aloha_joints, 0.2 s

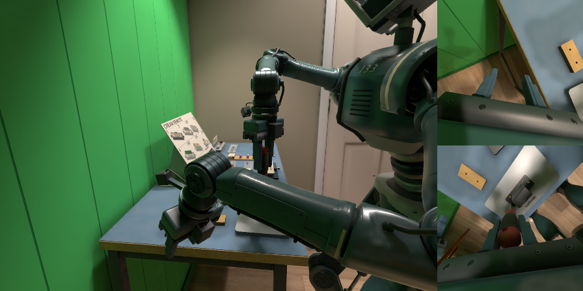R joints 108 -4 -104 90 -73 75 127, 367 109 174, 2 1 -100, -60 -80 -2, 32. L joints 32 55 -31 97 -113 71 -11, 527 317 63, 40 -28 -88, -56 -83 0, 48. Torso joints 403. Base. Camera 349 712 381, 22 -94 -25, -98 -21 -4
[0.556, 0.953, -0.536, 1.688, -1.973, 1.233, -0.199, 0.44, 1.892, -0.077, -1.808, 1.575, -1.267, 1.309, 2.221, 0.29, 0.403, 0.000, 0.000, 0.000]

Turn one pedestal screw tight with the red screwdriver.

[0.556, 0.953, -0.537, 1.688, -1.973, 1.233, -0.199, 0.44, 1.849, -0.061, -1.764, 1.577, -1.305, 1.344, 1.731, 0.24, 0.403, 0.000, 0.000, 0.000]
